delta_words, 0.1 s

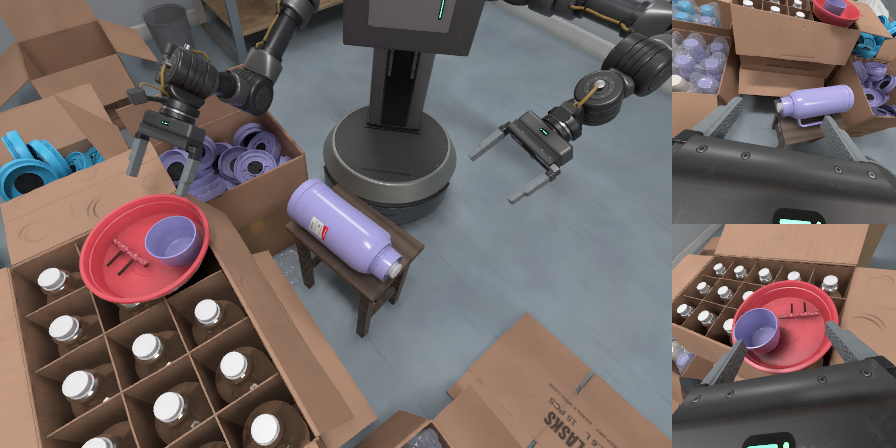R -348 523 460, -35 59 -73, -90 0 43, 110. L 300 527 470, -75 58 -33, -41 0 91, 110. Camera 1277, -1 83 56, 100 1 0

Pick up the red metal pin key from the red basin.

R left 28 down 7 near 23 tipaway 2 cw 2 tipright 1 close 40 L right 0
